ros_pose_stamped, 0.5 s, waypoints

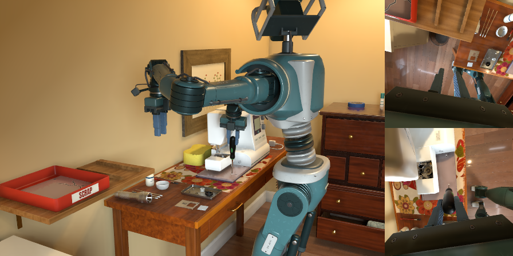R 314 -182 951, 12 -24 -96, -99 -14 -9, 25. L 358 328 1095, 1 -1 -100, 1 -100 1, 24. Base. Camera -365 1397 1382, 48 -85 -21, -87 -49 -2
right_pose: {position: {x: 0.3136, y: -0.1819, z: 0.9507}, orientation: {x: 0.746, y: -0.652, z: 0.126, w: 0.051}}
right_gripper: {position: 0.0253}
left_pose: {position: {x: 0.3584, y: 0.3280, z: 1.0952}, orientation: {x: 1.000, y: 0.003, z: 0.003, w: 0.003}}
left_gripper: {position: 0.0243}
base: {forward: 0.0000, left: 0.0000, turn_left: 0.000}

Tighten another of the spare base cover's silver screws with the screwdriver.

right_pose: {position: {x: 0.3117, y: -0.1821, z: 0.9485}, orientation: {x: 0.289, y: -0.948, z: 0.133, w: -0.023}}
right_gripper: {position: 0.0003}
left_pose: {position: {x: 0.3583, y: 0.3275, z: 1.0950}, orientation: {x: 1.000, y: 0.003, z: 0.003, w: 0.002}}
left_gripper: {position: 0.0248}
base: {forward: -0.0002, left: -0.0001, turn_left: 0.000}
